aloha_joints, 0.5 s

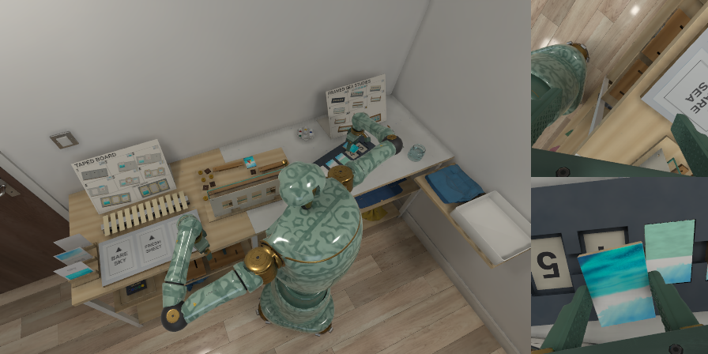R joints 85 107 -100 81 122 -83 -2, 232 -698 80, 0 1 -100, 4 100 1, 57. L joints 83 78 -64 133 140 -126 11, 347 325 215, 1 0 -100, 100 2 1, 110. Torso joints 317. Base. Camera -178 471 1382, 40 -42 -82, -74 -68 -1
[1.457, 1.353, -1.114, 2.329, 2.440, -2.194, 0.190, 1.00, 1.491, 1.867, -1.738, 1.413, 2.121, -1.440, -0.029, 0.52, 0.317, 0.000, 0.000, 0.000]

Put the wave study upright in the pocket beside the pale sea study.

[1.457, 1.352, -1.115, 2.328, 2.441, -2.195, 0.191, 1.00, 1.467, 1.846, -1.811, 1.348, 2.123, -1.333, -0.005, 0.43, 0.317, 0.000, 0.000, 0.000]
